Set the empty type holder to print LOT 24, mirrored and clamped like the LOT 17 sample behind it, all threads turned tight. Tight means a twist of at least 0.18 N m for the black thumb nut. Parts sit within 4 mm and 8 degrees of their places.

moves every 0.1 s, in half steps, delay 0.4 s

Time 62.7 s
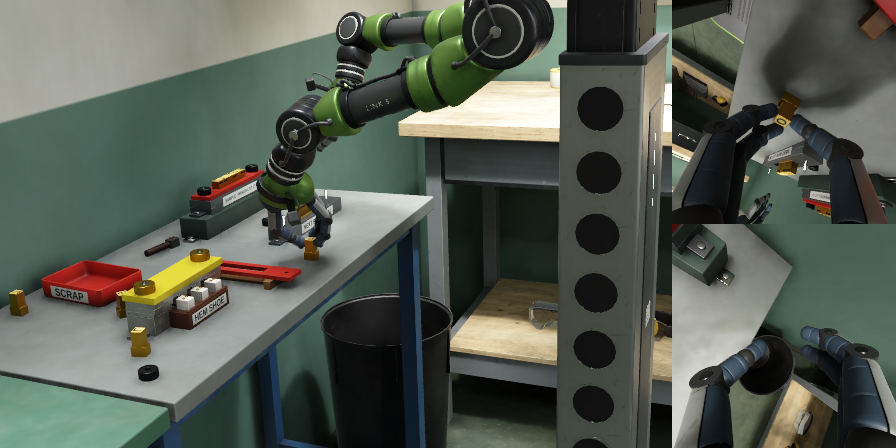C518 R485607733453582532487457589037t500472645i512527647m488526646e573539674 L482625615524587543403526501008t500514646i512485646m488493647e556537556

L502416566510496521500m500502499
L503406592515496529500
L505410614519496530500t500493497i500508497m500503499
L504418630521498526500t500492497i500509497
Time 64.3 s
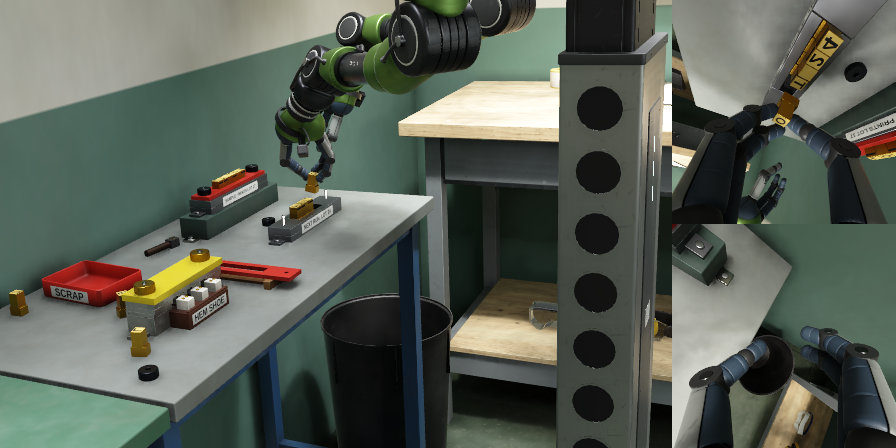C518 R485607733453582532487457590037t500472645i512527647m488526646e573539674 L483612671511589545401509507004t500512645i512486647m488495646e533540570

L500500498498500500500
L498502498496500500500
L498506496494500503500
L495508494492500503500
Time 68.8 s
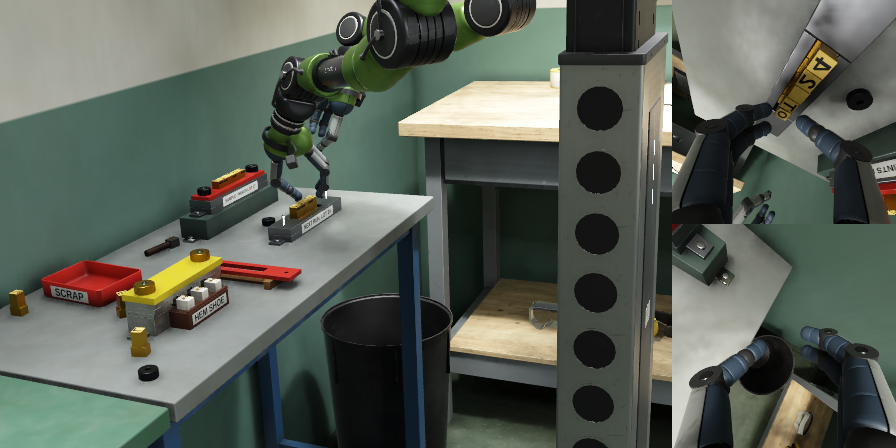C518 R485607733453582532487457590037t500472645i512527647m488526646e573539674 L480618670524592532403524503026t500522645i512479647m488479646e526539581

L479468383500420524500
L476472378507420527500
L474478376513422531500
L472480374519424534500
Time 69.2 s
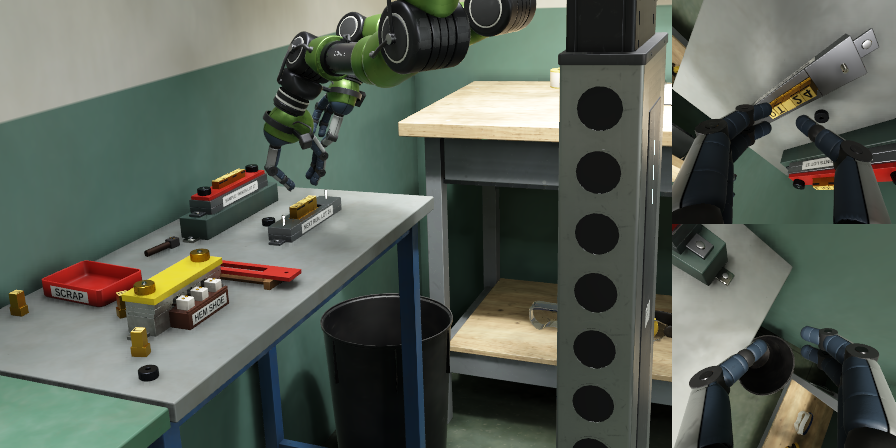C518 R485607733453582532487457590037t500472645i512527647m488526646e573539674 L477610658508595531409520463026t500522645i512479647m488479646e530540575

L472484372522424536500
L470486370526424536500
L465488365527424534500
L462490359529424529500
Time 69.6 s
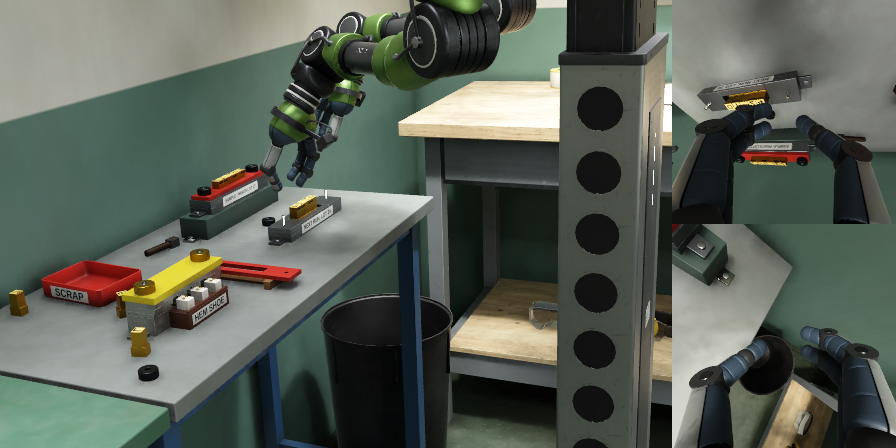C518 R485607733453582532487457590037t500472645i512527647m488526646e573539674 L472606638478592532433510426026t500522645i512479647m488479646e538540561

L458492355528424523500
L456494354528424517500
L452496352527424509500
L448496352524424500500
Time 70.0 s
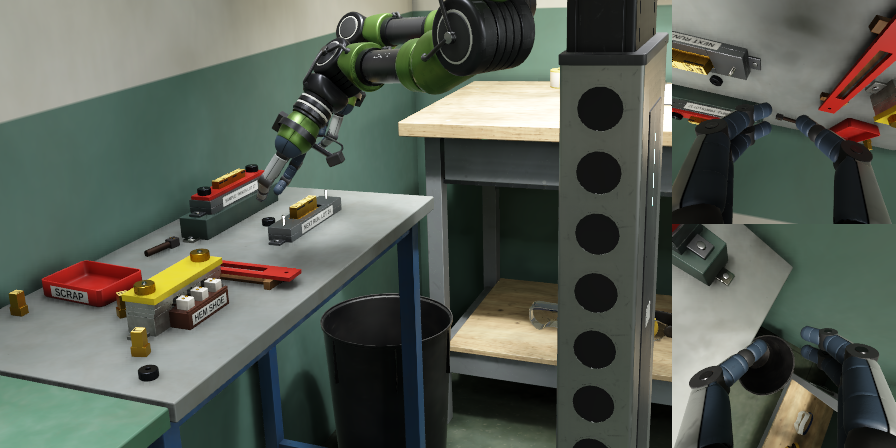C518 R485607733453582532487457590037t500472645i512527647m488526646e573539674 L466603616447580528469513406026t500522645i512479647m488479646e547537548

L444498353523422490500
L442500355522422482500
L441502361522422474500
L439506365519422470500
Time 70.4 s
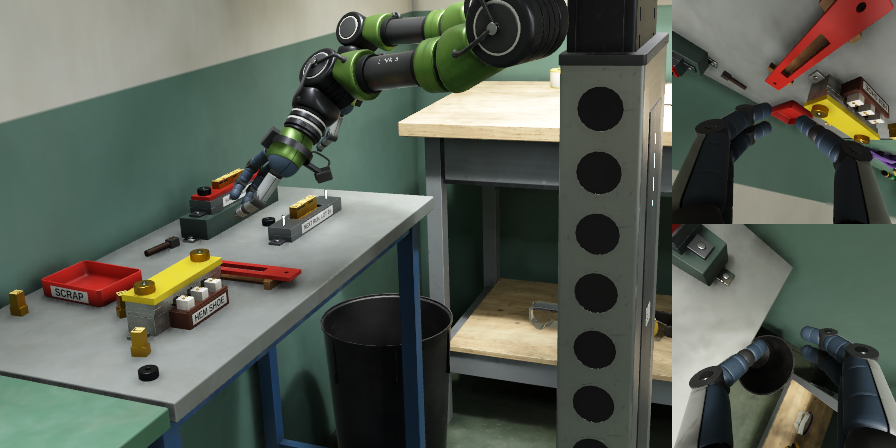C518 R485607733453582532487457589037t500472645i512527647m488526646e573539674 L457602590431571514510528404026t500522645i512479647m488479646e557535546

L438508373517422466500
L438510377515422464500
L441512383515422464500
L443516389511422469500
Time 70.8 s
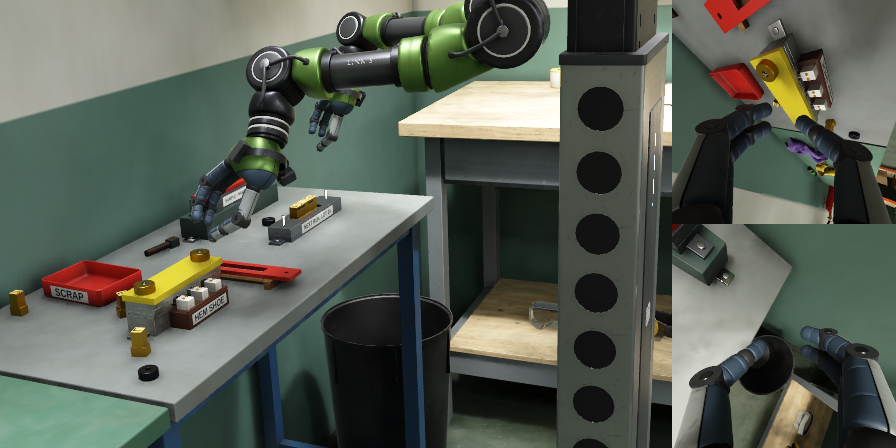C518 R485607733453582532487457590037t500472645i512527647m488526646e573539674 L448602566438578493553536423026t500522645i512479647m488479646e557537559

L448520396508420475500
L453526406504422482500
L463534423503424492500
L472540442500430502500
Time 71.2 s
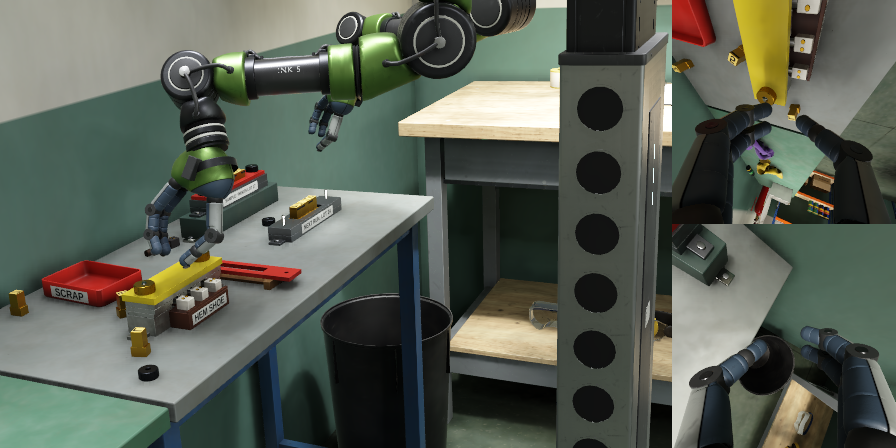C518 R485607733453582532487457590037t500472645i512527647m488526646e573539674 L438605545462590477587527459026t500522645i512479647m488479646e534540567

L485532465499450506500
L494518482
L499506494500490502500
L502500500
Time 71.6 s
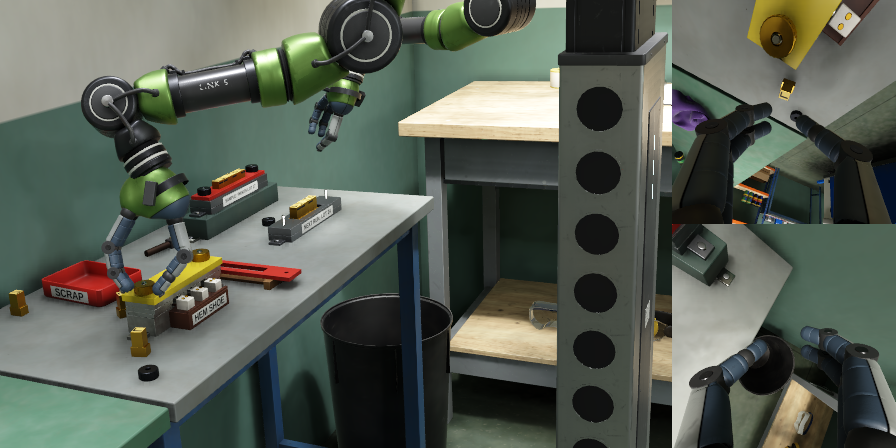C518 R485607733453582532487457589037t500472645i512527647m488526646e573539674 L431611529483593468598519503026t500522645i512479647m488479646e508536562

hold
hold
hold
L500506504
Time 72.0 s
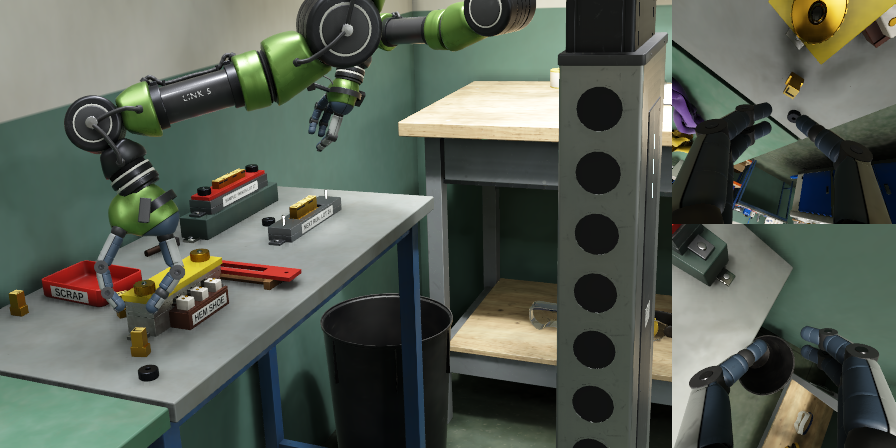C518 R485607733453582532487457589037t500472645i512527647m488526646e573539674 L429614526487593465596521519026t500522645i512479647m488479646e501533559

L499516508
L499530510
L501540508
L501542506t500497499i500503499m500502499
L500538502t500497500i500503500m500503500
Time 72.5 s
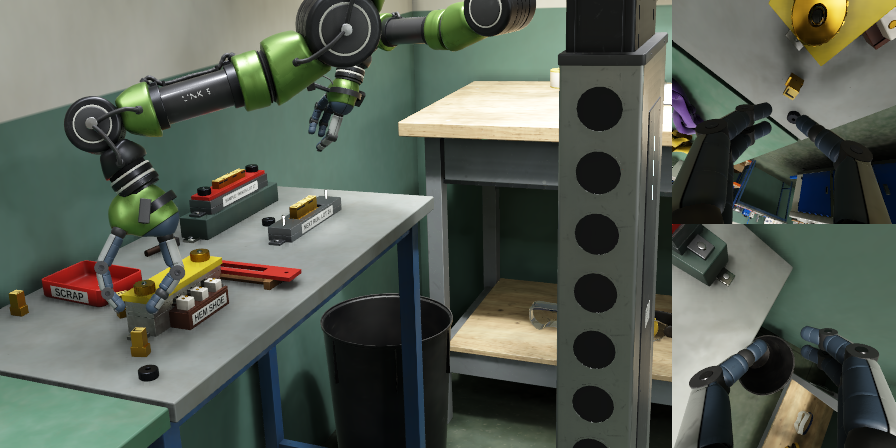C518 R485607733453582532487457589037t500472645i512527647m488526646e573539674 L429615526487593465596521519026t500522645i512479647m488479646e501533559

L502530502t500496500i500505500m500504500
L504520500t500497501m500504501
L502510500t500496500i500505500m500504500
Lt500496500i500505500m500505500
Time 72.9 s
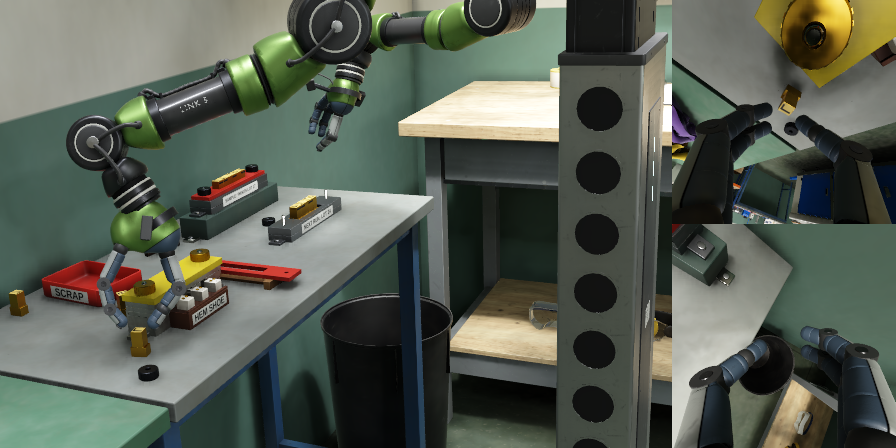C518 R485607733453582532487457589037t500472645i512527647m488526646e573539674 L429621528487593464596521519024t500521645i512480646m488480646e498532559

Lt500495500i500505500m500505500
Lt500495500i500505500m500505500
Lt500501500i500500499m500505500
Lm500505500
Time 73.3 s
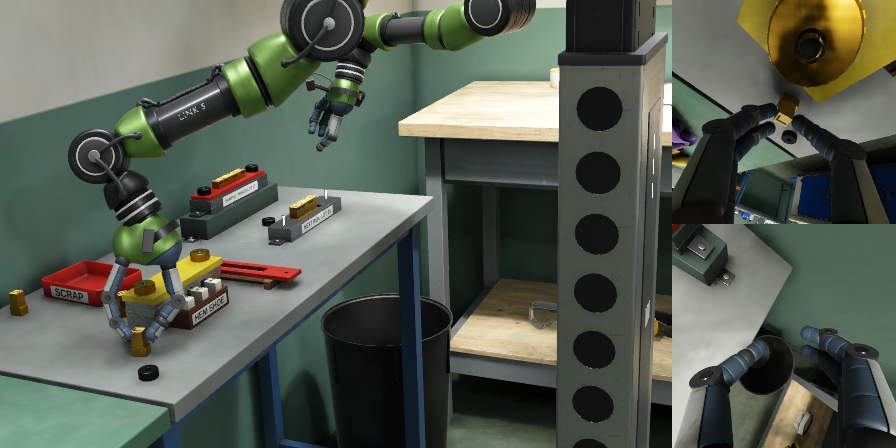C518 R485607733453582532487457589037t500472645i512527647m488526646e573539674 L429625528487593465596521519015t500516645i512485647m488484647e495531559

Li500500499m500505500
Lm500505500
Lt500496499i500502500m500501499
Lt500493498i500505499m500502498
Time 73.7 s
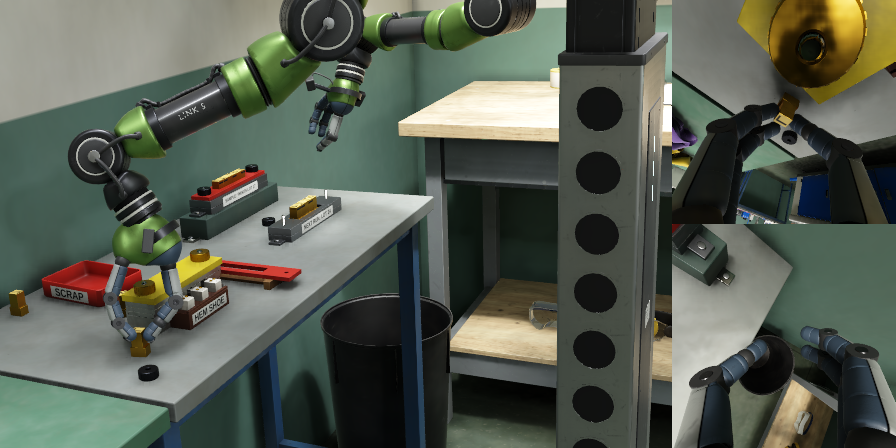C518 R485607733453582532487457589037t500472645i512527647m488526646e573539674 L429625528487593465596521519010t500515646i512486647m488490647e495531559

Lt500491497i500507498m500503498
Lm500503498
L506486503500508502500t500493497i500508497m500503499
L511462507501522506500i500509497
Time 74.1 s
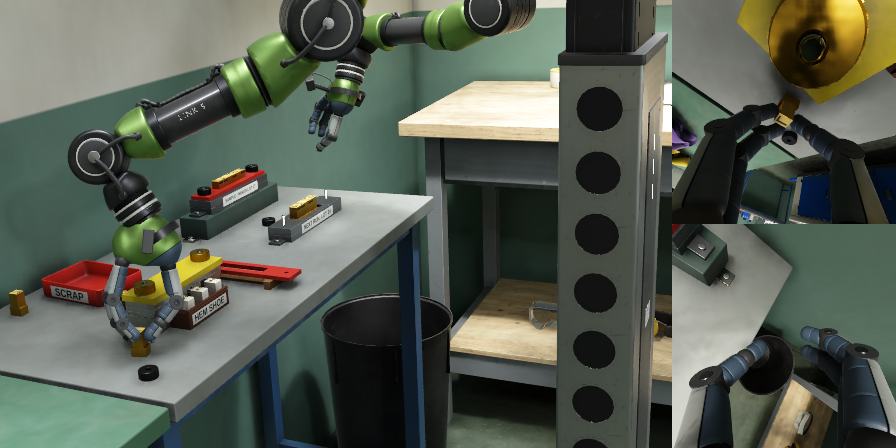C518 R485607733453582532487457589037t500472645i512527647m488526646e573539674 L429625528487593465596521519007t500515645i512486647m488494646e495531559

L524438518497540510500
L541424530493556515500t500494498
L559418545487566515500
L572416557481574516500
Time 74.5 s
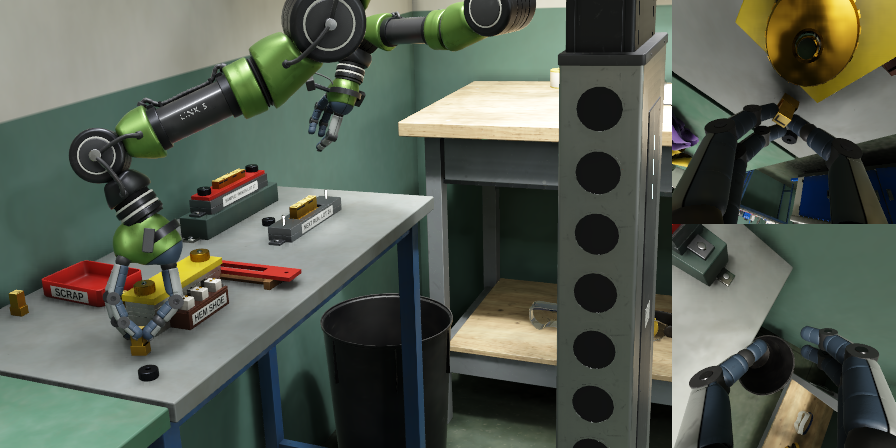C518 R485607733453582532487457589037t500472645i512527647m488526646e573539674 L429624528486593465596521517004t500512645i512486647m488497645e496531559

L581418569475578512500
L588422578469580511500
L591428586467582507500
L593434594464582503500
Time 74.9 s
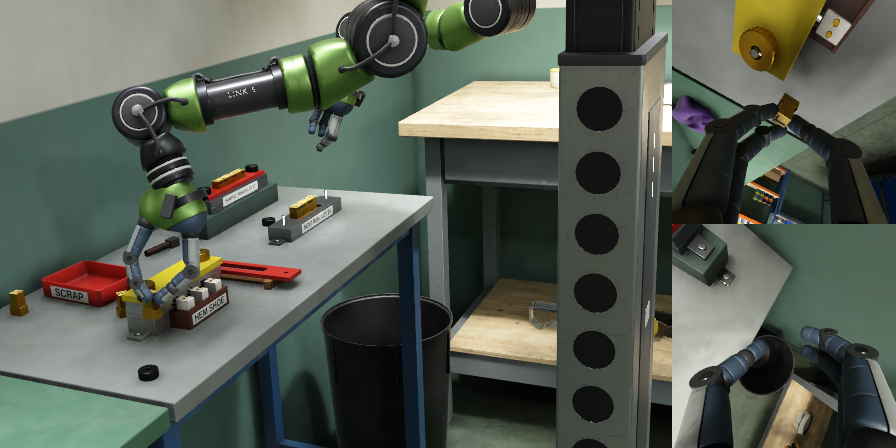C518 R485607733453582532487457589037t500472645i512527647m488526646e573539674 L435612533468589469595529485003t500512645i512486647m488497645e516538564

L594438600466584499500
L592444606467584495500
L589448610471584491500
L583456615477584486500i500510496
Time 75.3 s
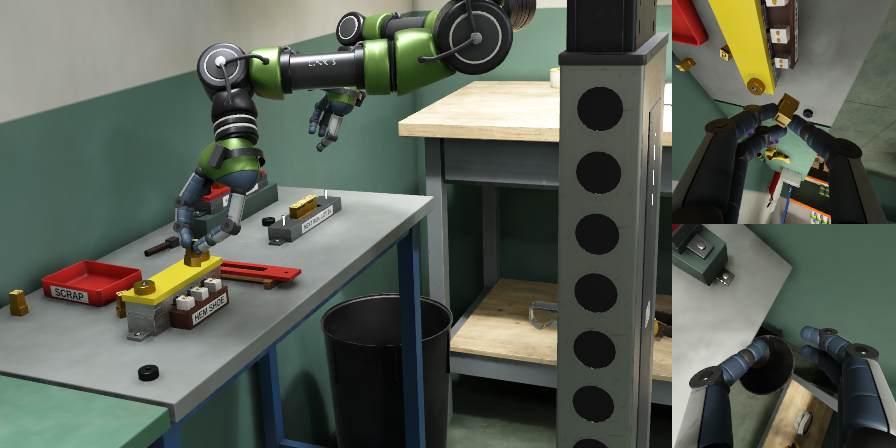C518 R485607733453582532487457589037t500472645i512527647m488526646e573539674 L449599547450582474575527440003t500512645i512486647m488497645e546539566

L576462617480586482500
L570468620486586479500
L562476623488586475500
L556482625491586473500
